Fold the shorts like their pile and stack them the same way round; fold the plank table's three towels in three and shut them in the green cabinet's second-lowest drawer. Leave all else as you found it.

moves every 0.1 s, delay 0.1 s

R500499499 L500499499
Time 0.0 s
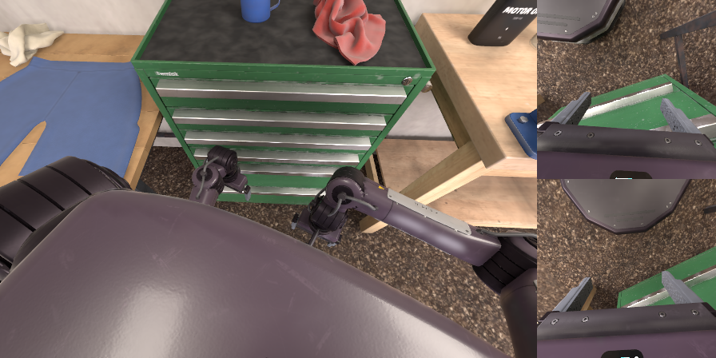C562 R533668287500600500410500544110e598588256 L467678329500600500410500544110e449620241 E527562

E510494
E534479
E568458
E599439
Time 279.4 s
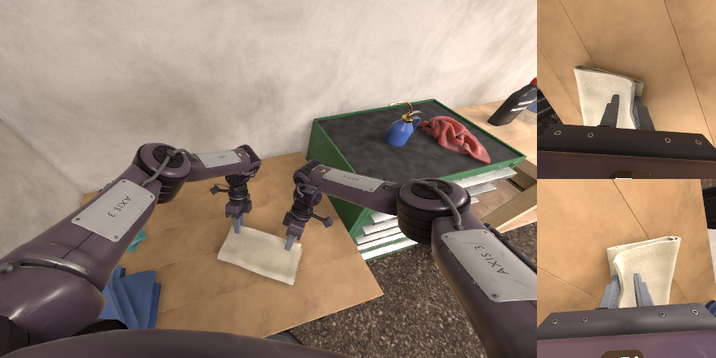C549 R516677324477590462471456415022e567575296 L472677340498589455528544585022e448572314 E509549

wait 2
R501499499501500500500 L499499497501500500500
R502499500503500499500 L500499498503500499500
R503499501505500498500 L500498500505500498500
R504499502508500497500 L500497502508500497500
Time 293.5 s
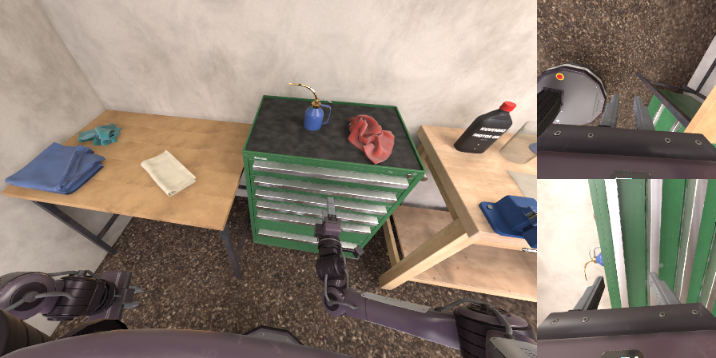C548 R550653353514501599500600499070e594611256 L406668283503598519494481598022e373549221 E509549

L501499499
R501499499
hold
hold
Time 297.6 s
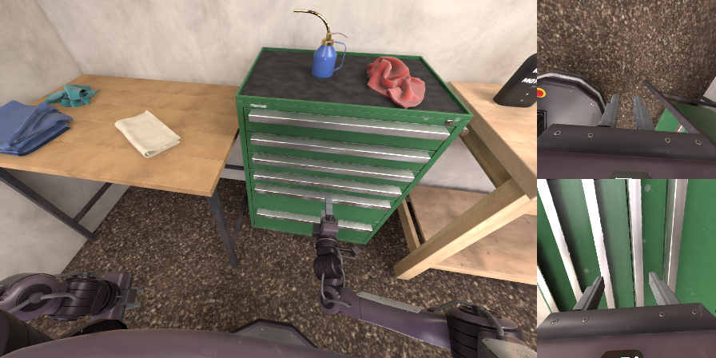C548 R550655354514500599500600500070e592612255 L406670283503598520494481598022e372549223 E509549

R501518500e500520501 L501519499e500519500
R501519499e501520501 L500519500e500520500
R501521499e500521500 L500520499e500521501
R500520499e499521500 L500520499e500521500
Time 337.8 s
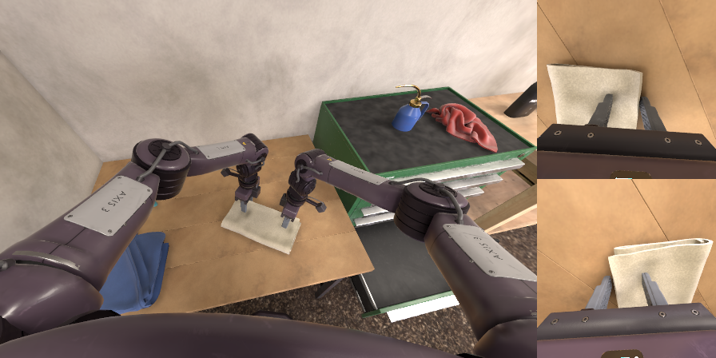C551 R516680340485598491462485409045e571583295 L477681356490599489538514591043e449573311 E506552

R500500499 L499502499501500500497
R500501499500500499497
L500502500501500500497
R500501500500500500497
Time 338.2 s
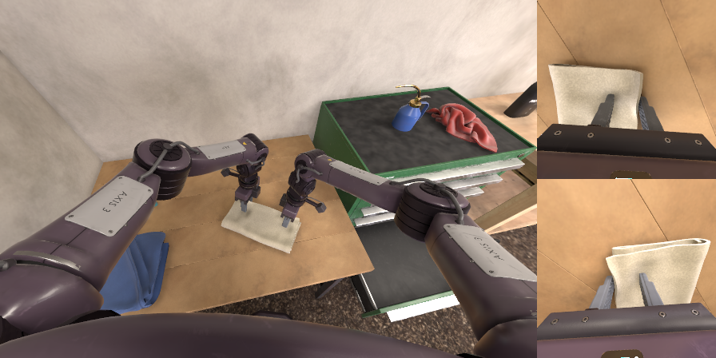C551 R516680340485599491462486409039e571584295 L477681356490599489538515591038e449573311 E506552

L500503499501500500497
R500502499501500500497
L500502500501500499497
R500502500500500500497
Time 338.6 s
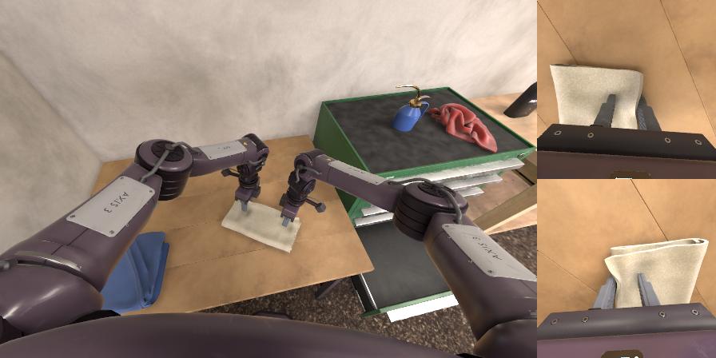C551 R516680340485598491462486409034e571584296 L477681356489599489538515591034e450573311 E506552

L500503500501500500497
R500501500501500500497 L500502499
R501502500 L500502499501500500497
R501502500501501499497
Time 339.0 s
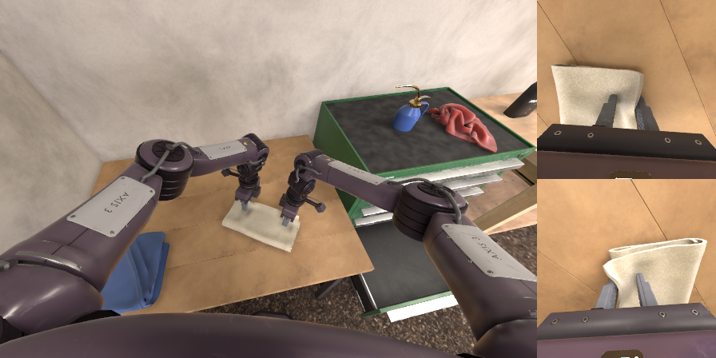C551 R516680340485598491462485409030e571584296 L477680357489599489538515591030e450573311 E506552

L500502500501500499497
R501503500500500500497
L500502500501500500497
R501502500501500500497
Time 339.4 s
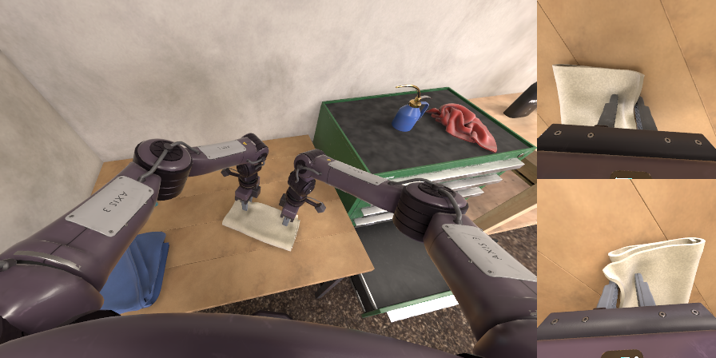C551 R516680340485598491461485409026e571584296 L477680357490599489538514591026e449573311 E506552

L499503500501500500497
R501503500501500499497
L499502500501500500497
R501503500500500499497
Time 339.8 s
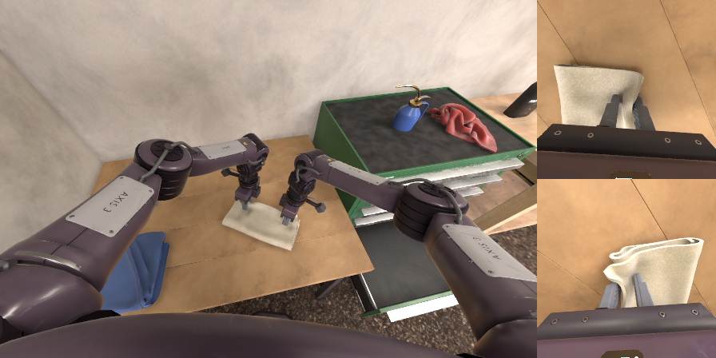C551 R516680340485598491462486409022e571584296 L477680357489599489538515591022e449573312 E506552

L500503500501500499497
hold
R501503500501500500497 L499503500500500500497
hold
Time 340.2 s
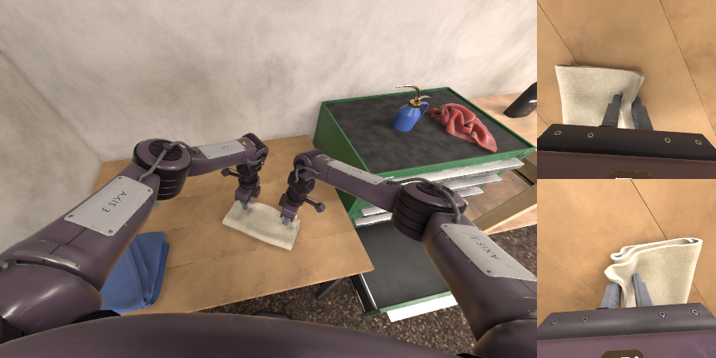C551 R516680340485598490462485409021e570584296 L477680357490599489539514591019e449573312 E506552

L500503500501500500497
hold
L499503500
hold
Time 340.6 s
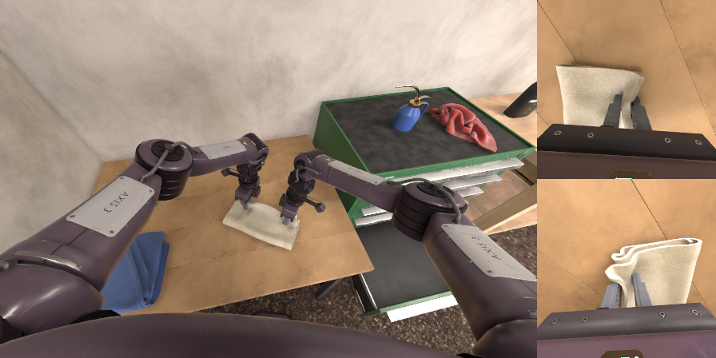C551 R516680340485598490462485409019e571584296 L477680357490599488539515591016e450573312 E506552

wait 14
R501503500501500499490 L499504500501500500492
R501503500501500499490 L499504500501500500492
R501503500500501500490 L499503500501500500492
R501502500
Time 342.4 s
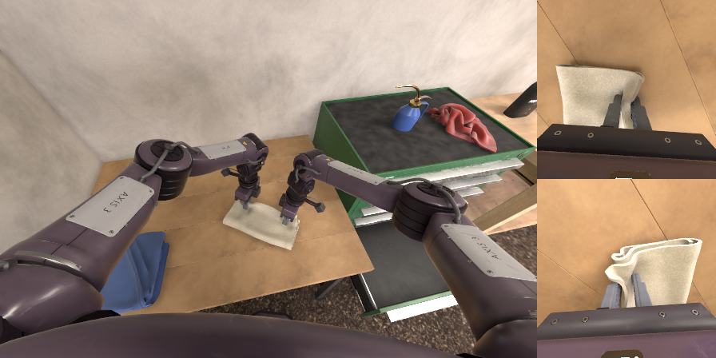C551 R516680341485599491462486409019e571584296 L477680357490599488539515591016e450573312 E506552

R501497499501500499500 L499497499
R501491498503500499493 L498490497502500500494
R500483496503500499493 L497483495503499499495
R499476494503500498494 L497475493504499499495
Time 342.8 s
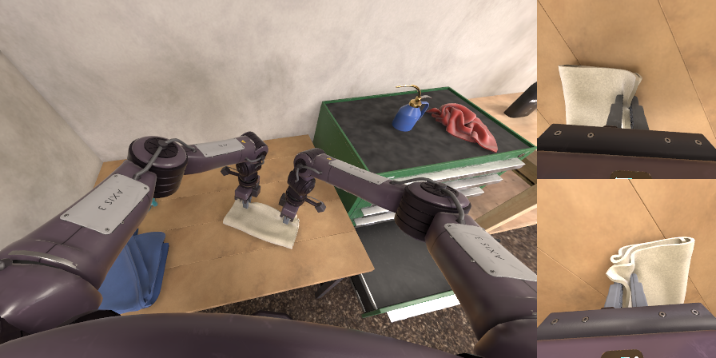C552 R516678339486599492461487409011e573583295 L477678356490599489539514591010e446571311 E506552

R497472491503500498495 L496470490504500499500
R496471489503500499495e511486502 L495469487504500499500
R495472485503500499500e511482503 L495469486504500499500
R494472483503500499500e509480504 L495470484503500499500
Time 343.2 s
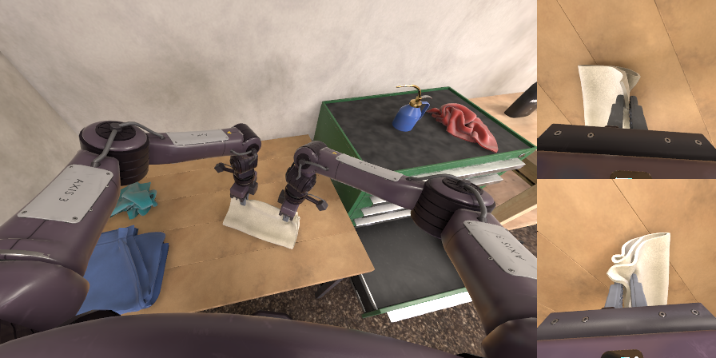C551 R515667336488599497461492408010e579579295 L476666352492600496538507592008e431563312 E506552

R494473482503500499500e507476505 L494471482503500499500
R494474482503500499500e505473506 L492472482503500499500e479480495
R493474483503500499500e502472506 L491474482503500500500e481477496
R492475485503499499500e498475506 L491476482503499500500e484480495
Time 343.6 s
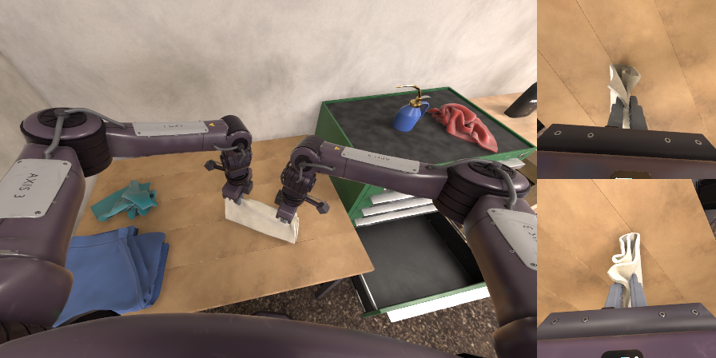C551 R512655329489599502461497408011e583568297 L473654345493600501538502592008e419555310 E506552

R491476488502496499500e495477505 L488477483501496500500e486479493
R489477492501494500500e491478506 L484478484500493501500e488475493
R484478495500492500500e486478507 L479480485500491502500e486475491
R479479497500490500500e481476507 L476481486500491501500e481483488
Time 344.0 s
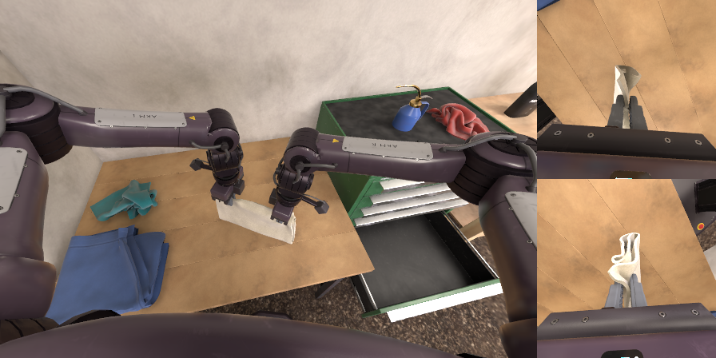C551 R508644324489599504465500406010e582557299 L467643338493600504533499594008e412544306 E506552

R476481499501490501500e478477507 L474483488500492501500e482484487
R476484500501492501500e478477505 L474486489500493501500e484485487
R481487500500494501500e481482503 L480489491500494501500
R486490500500495501500e487491502 L486493494500496501500
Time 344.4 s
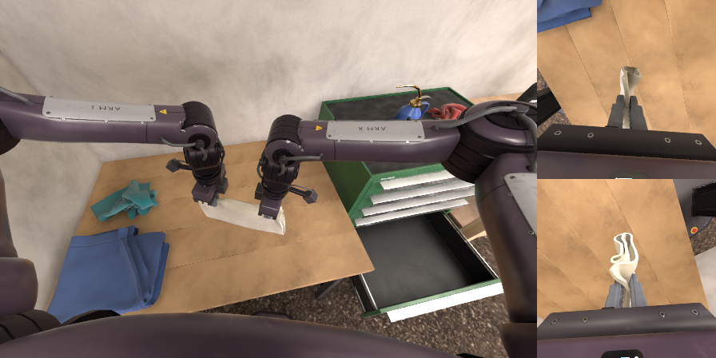C551 R498637324488599503478501402010e574547302 L457636333491600503521499598008e403537300 E506552

R494494500e491500502 L493496497500498501500
R500498500
R501501499500499500500
hold
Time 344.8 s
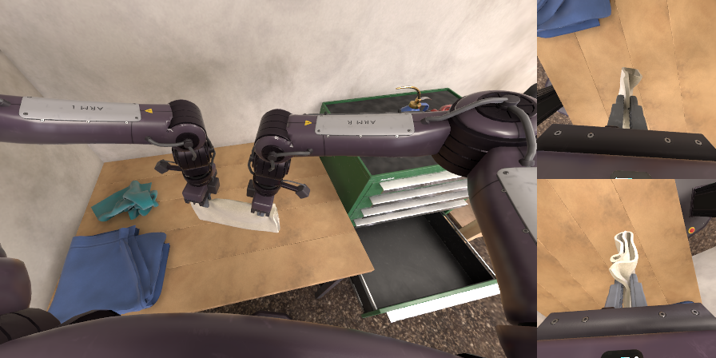C551 R494635324488599503482500402010e571546302 L453635331490600503517499599008e400536298 E506552

R500499499501499500500
hold
R501499498
hold
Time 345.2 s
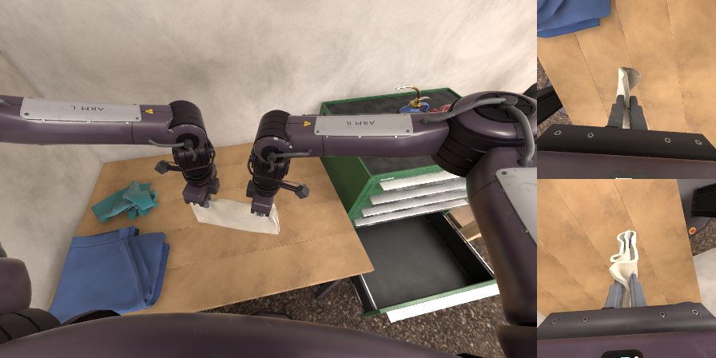C551 R494635325488599503483501402010e570546302 L452635331490600502517499599008e400536298 E506552

hold
R502499499 L502499499
L502499499
R502499498
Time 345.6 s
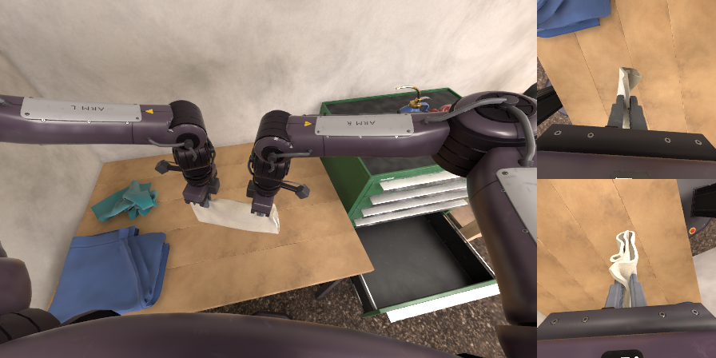C551 R494635324488599503482501402010e570546302 L453635331490600502517499599008e400536298 E506552

L501499499
hold
hold
hold
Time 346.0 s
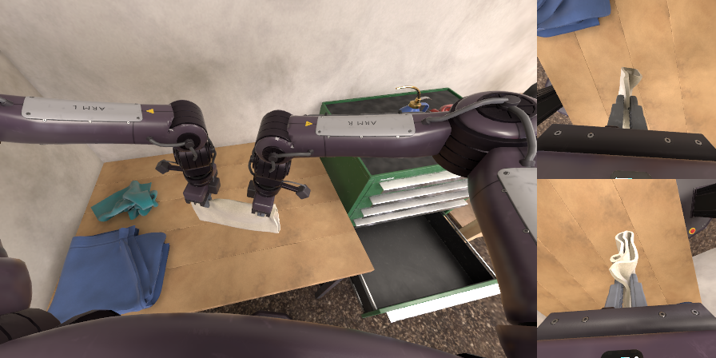C551 R494635324488599503483501402010e571546302 L453635331490600502517499599008e400536298 E506552

hold
B499498501
B495492504
B489483508
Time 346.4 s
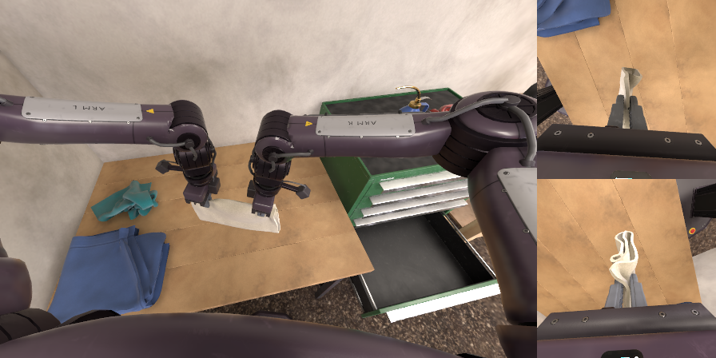C552 R494635324488599503482501402010e571546302 L453635331490600502517499599008e401536298 E506552

B484473512
B479465516
B474458519
B471452522
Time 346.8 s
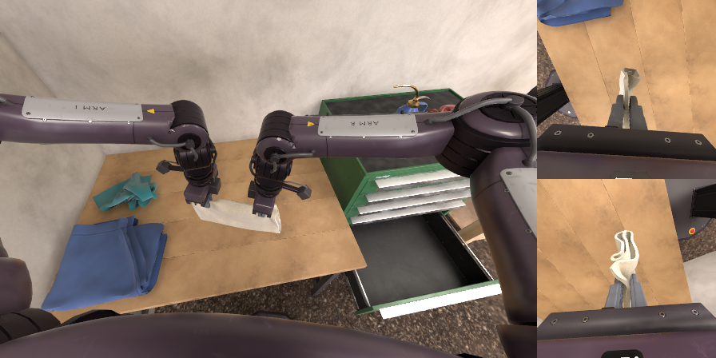C552 R495635323488599503483501402010e573545301 L454635331491600502517499599008e402536297 E506552

B469448524
B468445525
B467444525
B468445525
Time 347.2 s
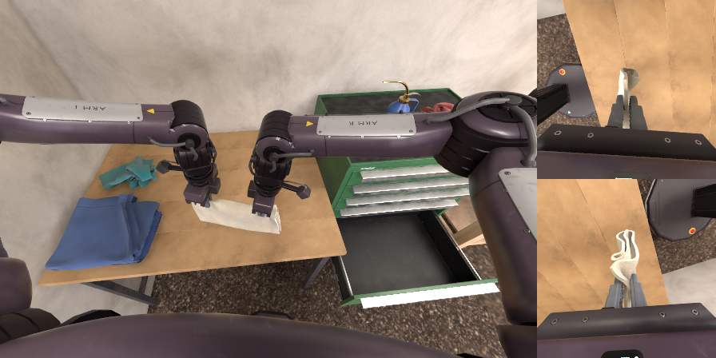C551 R494635324488599503482501402010e571546302 L453635331490600503517499599008e401536298 E506552

B469448524
B472452522
B475458520
B479465516
